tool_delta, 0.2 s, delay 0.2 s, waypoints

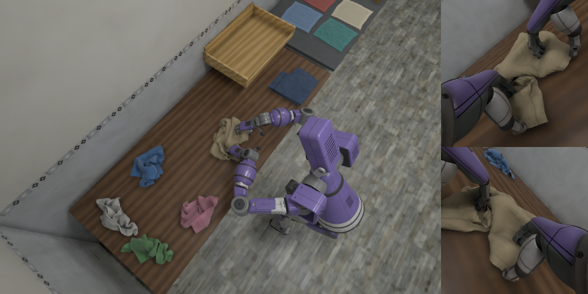R 184 1557 794, -1 100 1, -99 -1 14, 64, tips 15 8 125, 21 87 125, 4 86 125, -12 87 122. L 130 1562 643, 0 100 0, 73 0 -68, 64, tips 15 -7 125, 21 -86 126, 4 -86 125, -12 -87 122. Base. Camera 1583, 2 91 41, 100 -2 0

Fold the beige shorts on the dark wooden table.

R500499508501500500500t500500500i500499500m500500500r500499500 L500500504500500500501t500500500i500500500m500500500r500500499 B500500500
